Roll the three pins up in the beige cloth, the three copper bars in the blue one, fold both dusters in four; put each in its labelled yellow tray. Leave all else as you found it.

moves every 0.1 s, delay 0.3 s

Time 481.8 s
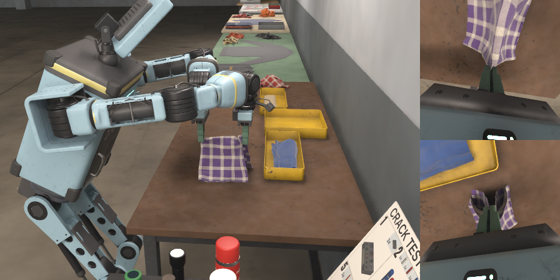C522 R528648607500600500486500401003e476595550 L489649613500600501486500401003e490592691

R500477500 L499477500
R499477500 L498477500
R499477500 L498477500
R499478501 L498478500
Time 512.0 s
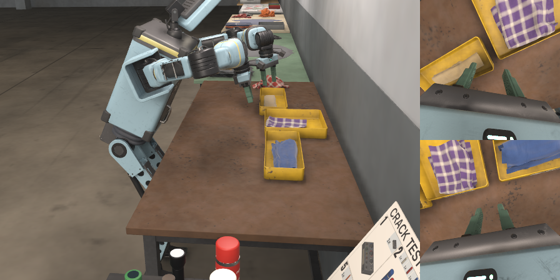C522 R540636697528596503492505400034e492582626 L569638768514599499430509429059e531593840

R491498496499483499500 L501498507499489502500
R491499497499482499505 L501498508499488503503
R492499496500482499500 L501498508499488503500
R492498496500482499500 L501498508500488502503
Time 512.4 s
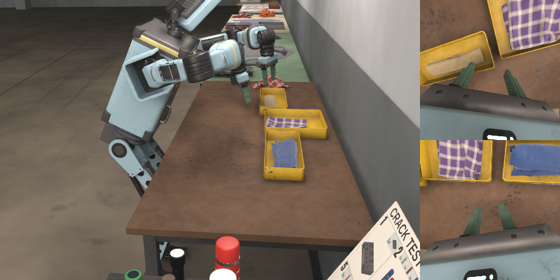C522 R536636695528596509519503402038e488584622 L569637772511599500443506418066e530593841

R491499497499482499500e489502492 L501498508500488502500
R491499497499482499504e490501494 L501498507499488502503
R491498496499482499500e489503493 L501499508499488503500
R491499496499482499500e489505492 L501499508499488503504
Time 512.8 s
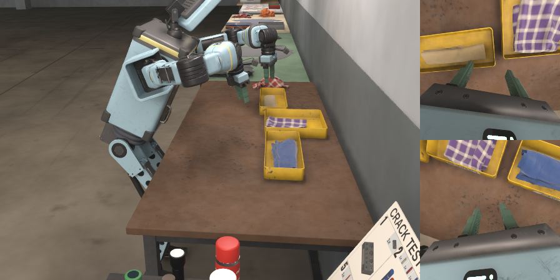C522 R532635694526595515545502411043e483587617 L569636775507600501459504409072e530593842

R491499496499482499500e490505493 L501497507499488502500
R492498497499483499503e490502493 L500497507499489502500
R493499497500486499500e492502496 L500500506500491502500
R495499498500490499500e494504496 L501499504500493501500
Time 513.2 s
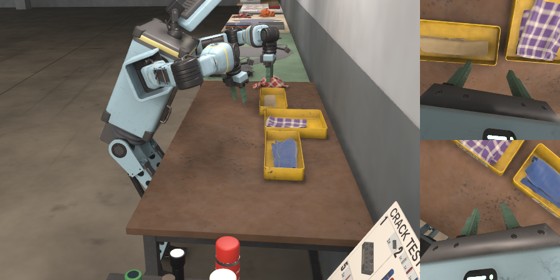C522 R528634692523595520567499426047e479588614 L570635778503600501476501403079e529593844

R497500499500495500500e498502499 L501500502
hold
hold
hold
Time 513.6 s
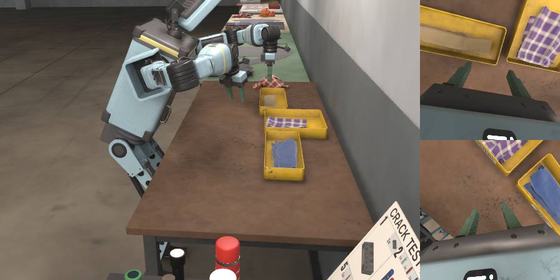C522 R526634691521595524579498439050e475589612 L570635780501600500488500401079e528592845

hold
B500502500
B500504500
B500507500
B500510500
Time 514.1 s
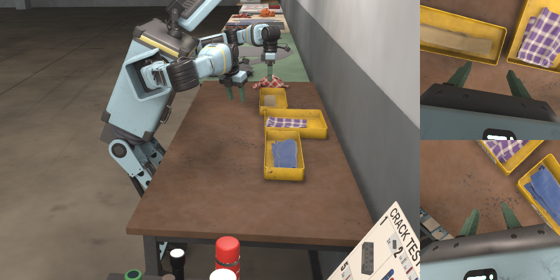C522 R526634691520595524580498440050e475589612 L570635781501600500488500401079e528593845

B499512500
B499515500
B500518500
R500500500 B500520500
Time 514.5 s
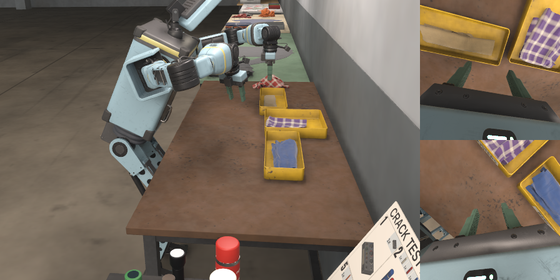C522 R526634694520595524580498440050e475589615 L570635784501600500488501401079e529593848

B499523500
B499525500
B499527501
B499529501
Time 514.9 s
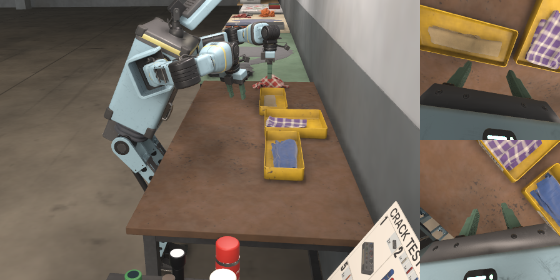C522 R527634702520595524580498440050e476589622 L571635792501600500488500401079e529593855

L500500500 B499531500
B499533500
B499534500
B499536500
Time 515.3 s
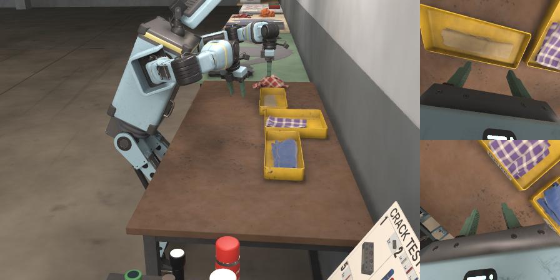C522 R528634714520595524580498440050e477589634 L572635804501600500488501401079e530593867

B499537500
B499538500
B499538501
B499539501
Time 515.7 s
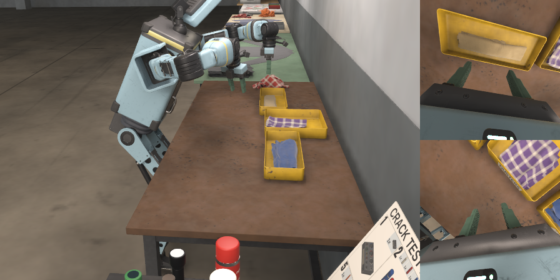C522 R529634729520595524580498440050e478589649 L573635819501600500488501401079e531593882

B498540500
B498541500
B499540500
B499540500
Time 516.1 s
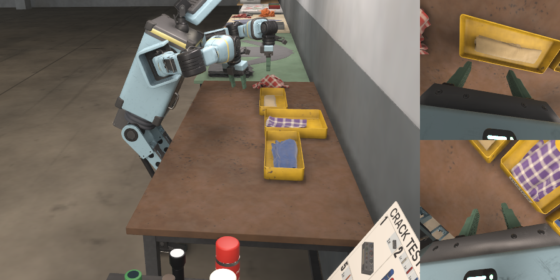C522 R531634746520595524580498440050e480589665 L575635836501600500489501401079e533593899

B499539500
B499539501
B499538501
B499537500
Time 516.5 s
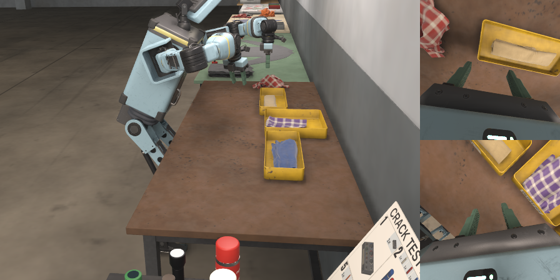C522 R532634764520595524580498440050e481589683 L576635854501600500489500401079e534593916

B499536500
B499535500
B499533500
B499531500
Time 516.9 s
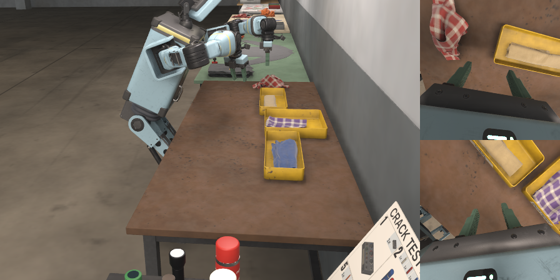C522 R533634780520595524580498440050e483589699 L577635870501600500489500401079e535593933

B499529500
B499527500
B499525500
B499523501
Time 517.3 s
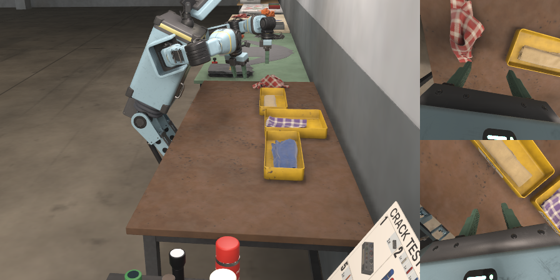C522 R535634794520595524580498440050e484589714 L578635884501600500489500401079e536593947

B499521501
B499518500
B500515500
B500513500
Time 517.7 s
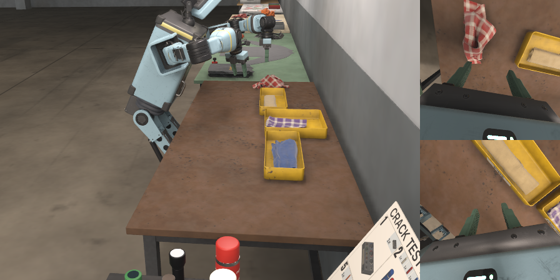C522 R535634805520595524580498441050e485589725 L579635895501600500489500401079e537593958

B500510500
B500507500
B500504500
hold
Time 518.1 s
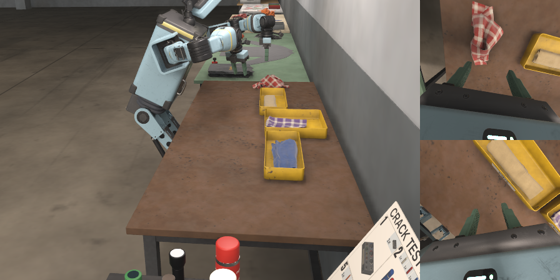C522 R536634811520595524580498441050e486589732 L580635902501600500489500401079e538593965

hold
hold
hold
L499501501500501500494
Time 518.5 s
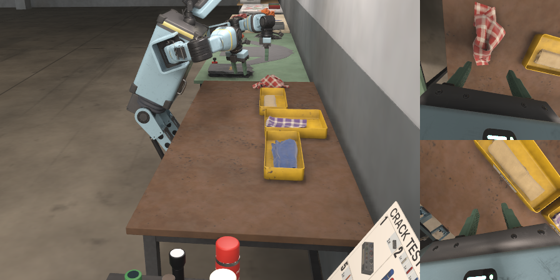C522 R536634813520595524580498441050e486589734 L580635903501600500489500401079e538593967

L496506502500503500500
L491512503500506500481
L485519506500510500500
L481524508500514500486
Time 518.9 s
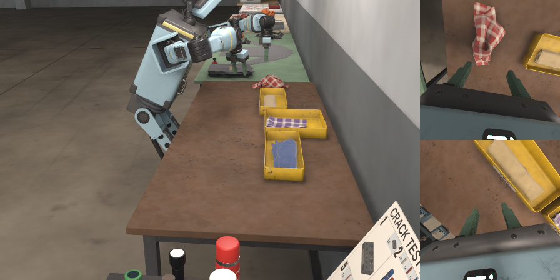C522 R536634813520595524580498441050e486589734 L580635903501600500488500401073e538593967

L480528508500515501500
L481529507500515501490
L484530506500514500500
L487531504500513500493e494512511
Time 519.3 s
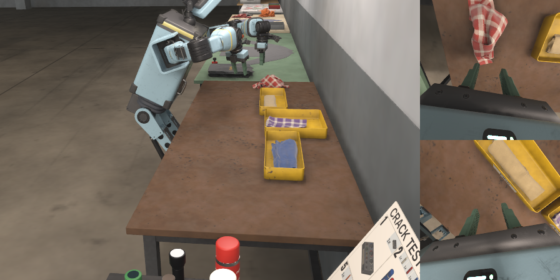C522 R536634813520595524580498441050e486589734 L574642905501600500474500403046e536597973

L492533503500512500500e497512505
L496533502500511500496e498514503
L497528501500509500500e499512501
L498520500500506500500
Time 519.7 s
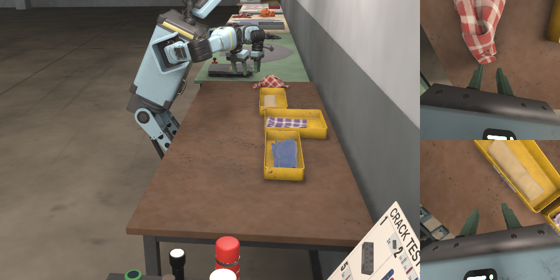C522 R536634813520595524580498441050e486589734 L566657908500600500452500412029e533603978

L499510500
hold
L500500500
hold
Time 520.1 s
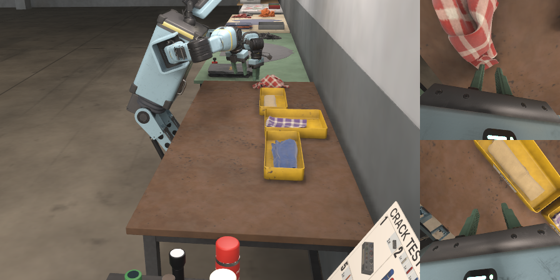C522 R536634813520595524580498440050e486589734 L565668908500600500442500418025e532608979

hold
L500502500
L500505500
L500506500
L500506500
L500506500
L500506500
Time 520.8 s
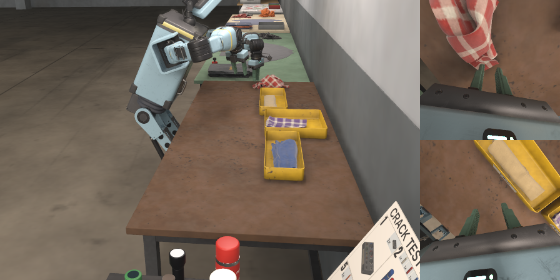C522 R536634813520595524580498441050e486589734 L565669908500600500443500418025e532609979

L500505500
L499506500
L499506500
L499506500
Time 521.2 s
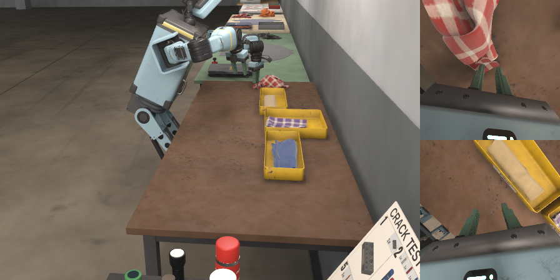C522 R536634813520595524580498441050e486589734 L565672908500600500443500418025e532610979

L500506500
L500506501
L500505501
L500505500
